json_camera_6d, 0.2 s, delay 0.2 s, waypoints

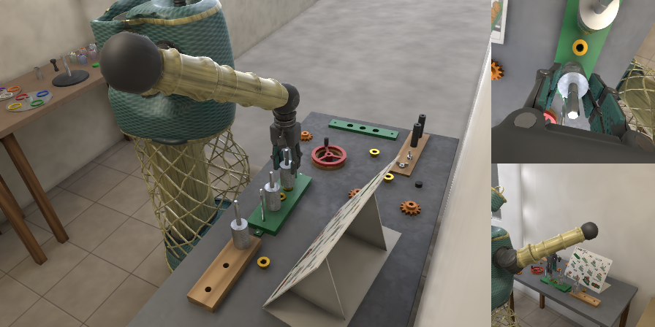R 131 1 1223, 10 80 59, -86 -23 45, 46. Base. Camera 862, -10 -80 -59
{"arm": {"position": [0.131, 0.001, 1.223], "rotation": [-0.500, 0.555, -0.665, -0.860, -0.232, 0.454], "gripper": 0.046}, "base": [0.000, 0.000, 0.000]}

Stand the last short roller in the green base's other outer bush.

{"arm": {"position": [0.132, 0.010, 1.229], "rotation": [-0.508, 0.550, -0.663, -0.855, -0.233, 0.463], "gripper": 0.036}, "base": [0.000, 0.000, 0.000]}
